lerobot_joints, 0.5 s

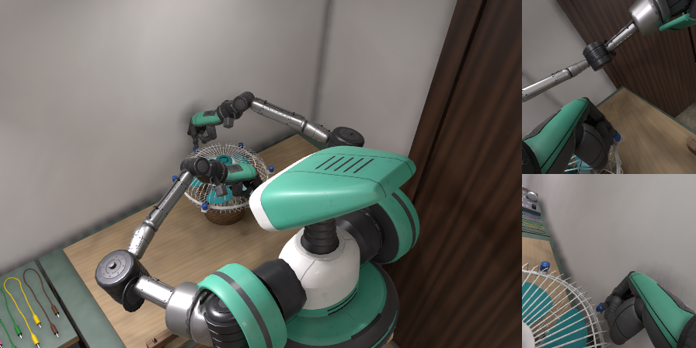R joints 90 35 -73 64 96 -51 -15, 692 -126 199, 11 22 -97, 76 61 22, 0, tips 21 44 80, 18 47 124, 6 43 74, -10 40 66, -22 39 60. L joints 81 25 -71 98 112 -58 -35, 397 -124 199, -15 -31 -94, 15 93 -33, 0, tips 21 -44 80, 17 -47 124, 6 -43 74, -10 -40 66, -22 -39 60. Torso joints 245. Base. Camera -348 515 1159, 56 -49 -67, -64 -77 4
{"right_j1.pos": 89.9, "right_j2.pos": 35.4, "right_j3.pos": -73.5, "right_j4.pos": 64.4, "right_j5.pos": 96.4, "right_j6.pos": -50.9, "right_j7.pos": -14.9, "right_grip.pos": 0, "right_thumb_x.pos": 21.3, "right_thumb_y.pos": 43.9, "right_thumb_z.pos": 80.3, "right_index_x.pos": 17.7, "right_index_y.pos": 47.5, "right_index_z.pos": 124.5, "right_middle_x.pos": 5.8, "right_middle_y.pos": 43.4, "right_middle_z.pos": 74.0, "right_ring_x.pos": -9.6, "right_ring_y.pos": 40.2, "right_ring_z.pos": 66.4, "right_little_x.pos": -22.2, "right_little_y.pos": 38.7, "right_little_z.pos": 60.0, "left_j1.pos": 80.8, "left_j2.pos": 24.9, "left_j3.pos": -70.8, "left_j4.pos": 97.6, "left_j5.pos": 111.6, "left_j6.pos": -58.3, "left_j7.pos": -35.3, "left_grip.pos": 0, "left_thumb_x.pos": 20.9, "left_thumb_y.pos": -44.4, "left_thumb_z.pos": 80.4, "left_index_x.pos": 17.3, "left_index_y.pos": -47.1, "left_index_z.pos": 124.2, "left_middle_x.pos": 6.4, "left_middle_y.pos": -43.3, "left_middle_z.pos": 74.3, "left_ring_x.pos": -9.9, "left_ring_y.pos": -40.1, "left_ring_z.pos": 65.8, "left_little_x.pos": -22.0, "left_little_y.pos": -38.7, "left_little_z.pos": 59.7, "t1.pos": 245.4, "forward.pos": 0.0, "left.pos": 0.0, "turn_left.pos": 0.0}

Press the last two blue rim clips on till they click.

{"right_j1.pos": 88.1, "right_j2.pos": 34.1, "right_j3.pos": -73.2, "right_j4.pos": 61.7, "right_j5.pos": 96.9, "right_j6.pos": -50.3, "right_j7.pos": -17.4, "right_grip.pos": 0, "right_thumb_x.pos": 20.8, "right_thumb_y.pos": 44.5, "right_thumb_z.pos": 80.8, "right_index_x.pos": 17.3, "right_index_y.pos": 48.3, "right_index_z.pos": 124.3, "right_middle_x.pos": 5.8, "right_middle_y.pos": 43.4, "right_middle_z.pos": 74.0, "right_ring_x.pos": -9.8, "right_ring_y.pos": 39.5, "right_ring_z.pos": 66.9, "right_little_x.pos": -21.9, "right_little_y.pos": 38.5, "right_little_z.pos": 60.3, "left_j1.pos": 79.3, "left_j2.pos": 24.3, "left_j3.pos": -71.2, "left_j4.pos": 95.6, "left_j5.pos": 111.4, "left_j6.pos": -58.5, "left_j7.pos": -37.5, "left_grip.pos": 0, "left_thumb_x.pos": 20.8, "left_thumb_y.pos": -43.7, "left_thumb_z.pos": 80.4, "left_index_x.pos": 17.3, "left_index_y.pos": -48.1, "left_index_z.pos": 124.3, "left_middle_x.pos": 6.2, "left_middle_y.pos": -43.1, "left_middle_z.pos": 74.7, "left_ring_x.pos": -9.9, "left_ring_y.pos": -40.1, "left_ring_z.pos": 65.8, "left_little_x.pos": -21.8, "left_little_y.pos": -38.6, "left_little_z.pos": 59.2, "t1.pos": 244.5, "forward.pos": -0.1, "left.pos": 0.1, "turn_left.pos": 0.0}
